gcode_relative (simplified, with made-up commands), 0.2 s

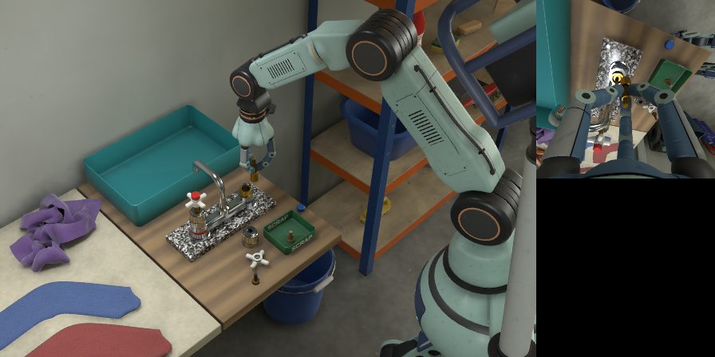R 491 -190 151, 0 0 -100, -71 71 0, 7, tips 0 -12 146, 11 6 146, -9 5 146. Base. Camera 181 983 1226, 17 -72 -68, -97 -23 0

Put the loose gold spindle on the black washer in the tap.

G91 G1 X15.5 Y3.6 Z-1.1 A-0.1 B0.2 C2.9 S0.0
